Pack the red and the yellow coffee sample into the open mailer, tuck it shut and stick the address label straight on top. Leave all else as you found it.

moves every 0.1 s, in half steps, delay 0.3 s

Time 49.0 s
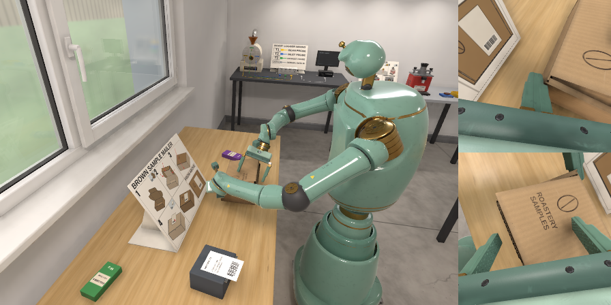C529 R528673509467582453408484537108e582629599 L493683500493567574600500509000e553628417

R507512497
R506510499499500494500 L501500498
hold
hold
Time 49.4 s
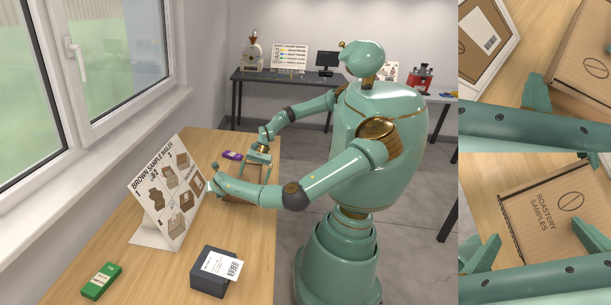C529 R530677509473583452407491537109e582630598 L493683500493567574600500509000e553628417

R507492497 L494480501
R504474501499500494488 L490460500501498498500
R497456525499498494500 L487440484503498492500
R491454555501498496481 L488434465505496482500
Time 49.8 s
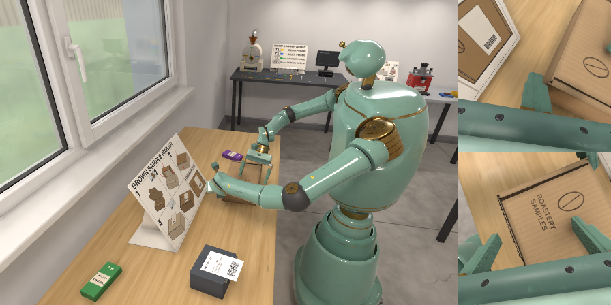C529 R530677509473583452407491537108e582630598 L493683500493567574600500509000e553628417

R486466580503498495500 L492444445509494472500
R481480597503496495482 L498464433511492466500e501478474
R481486601502496494500 L501474425512490465500
R481486601502498494481 L501474425512490465500
